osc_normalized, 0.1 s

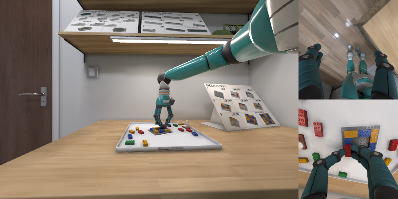R 467 -492 35, 0 2 -100, 35 94 2, 13, tips 0 -16 145, 12 14 146, -12 14 147. L 470 156 219, 0 0 -100, 0 -100 0, 126, tips 0 75 145, 12 -74 147, -12 -74 147. Base. Head -46 0. Camera 158 -65 161, 70 -72 0, -72 -70 0

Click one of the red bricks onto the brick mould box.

[0.002, 0.002, 0.000, -0.005, 0.005, 0.007, 1.00, 0.000, 0.000, 0.000, 0.000, 0.000, 0.000, 0.000, 0.000, 0.000, 0.000, 0.000, 0.000, 0.000, 0.000, 0.000, -1.00, 0.000, 0.000, 0.000, 0.000, 0.000, 0.000, 0.000, 0.000, 0.000, 0.000, 0.000, 0.000, 0.000, 0.000]
